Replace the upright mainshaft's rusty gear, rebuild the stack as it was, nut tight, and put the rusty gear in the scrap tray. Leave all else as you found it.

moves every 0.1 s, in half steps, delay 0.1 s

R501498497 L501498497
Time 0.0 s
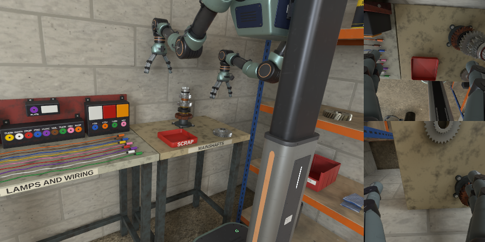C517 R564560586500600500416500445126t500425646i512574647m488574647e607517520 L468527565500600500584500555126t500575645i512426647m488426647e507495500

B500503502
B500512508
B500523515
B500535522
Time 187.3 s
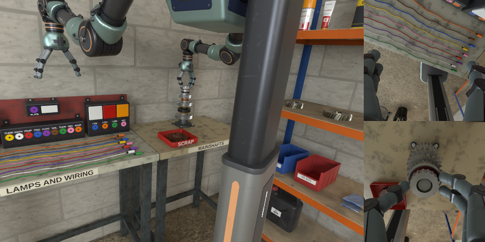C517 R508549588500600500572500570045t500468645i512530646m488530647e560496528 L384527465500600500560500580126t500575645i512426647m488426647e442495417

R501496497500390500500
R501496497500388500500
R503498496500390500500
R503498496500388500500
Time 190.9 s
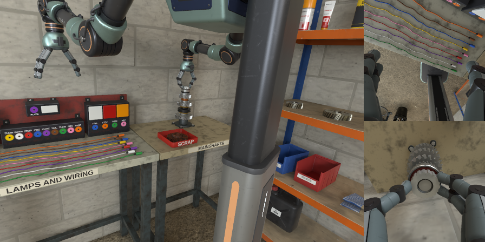C517 R508549588500600500405500469036t500473645i512526646m488526646e560496527 L384527465500600500560500580126t500575645i512426647m488426647e442495417

R501496497500610500500
R501496497500614500500
R501496497500614500500
R501496497502612499500
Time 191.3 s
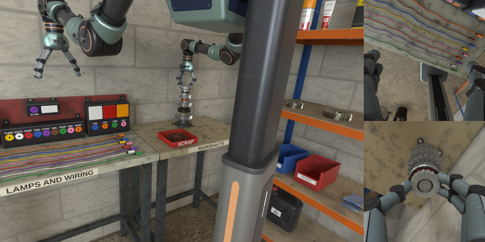C517 R508549588500600500414500550036t500473645i512526646m488526646e560496527 L384527465500600500560500580126t500575645i512426647m488426647e442495417

R501496497502610499500
R501496497500612500500
R502496499500612500500
R502496499500612500500
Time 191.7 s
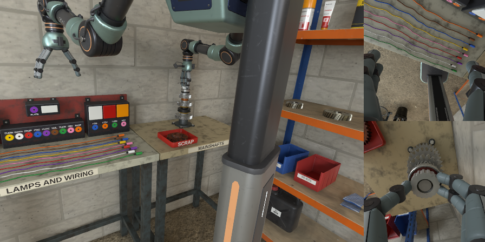C517 R508549588500600500479500598036t500473645i512526646m488526646e560497527 L384527465500600500560500580126t500575645i512426647m488426647e442495417

R501496497500612500500
R501496497500612500500
R501496497500612500500
R501496497500612500500
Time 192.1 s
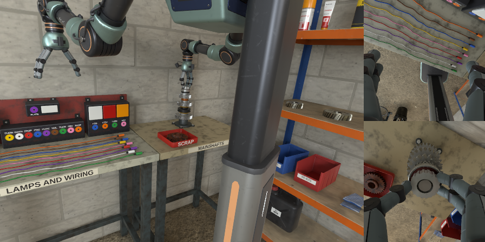C517 R508549588500600500559500581036t500473645i512526646m488526646e560496527 L384527465500600500560500580126t500575645i512426647m488426647e442495417

R501496497500610500500
R501496497500610500500
R503496496500614500500t500519494i500485496m500484496
R503496496500614500500t500507498i500495499m500495499
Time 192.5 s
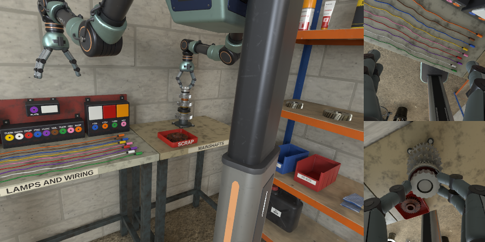C517 R507549588500600500599500512036t500473645i512526646m488526646e559496527 L384527465500600500560500580126t500575645i512426647m488426647e442495417

R503496496500606500500t500499500i500501500m500501500
R501496497500566500500t500498500i500502500m500502500
R501496497500518500500t500498500i500503500m500503500
R501496497500456500500
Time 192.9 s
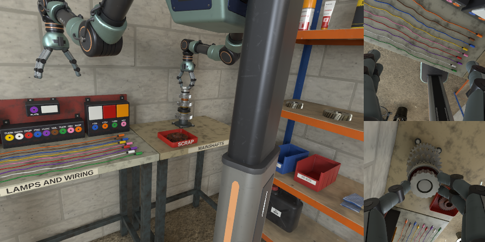C517 R508549588500600500583500444040t500471645i512527646m488528647e560496528 L384527465500600500560500580126t500575645i512426647m488426647e442495417

R500498496500410500500
R500498496500392500500
R502498495500390500500
R502496495500388500500i500501500
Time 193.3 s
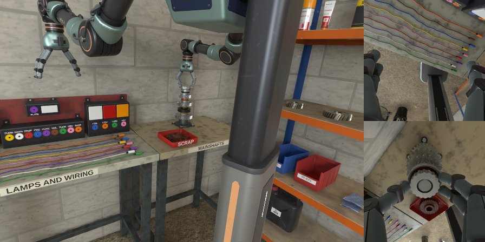C517 R508549588500600499599500484043t500469645i512529646m488530647e559496528 L384527465500600500560500580126t500575645i512426647m488426647e442495417

R503496496500388500500
R501496497501390502500
R501498497501388502500
R503498496500390500500
